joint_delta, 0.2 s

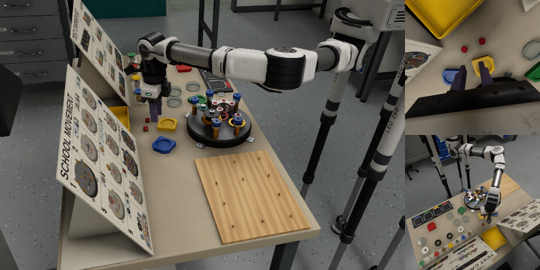R joints -37 100 97 86 79 84 -22, 810 -55 59, -1 0 -100, -43 -90 1, 29. Torso joints 638. Base. Camera 920 881 702, -21 -77 -61, -97 24 4

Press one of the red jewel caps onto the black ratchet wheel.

R546481521414510489441500 B500500500
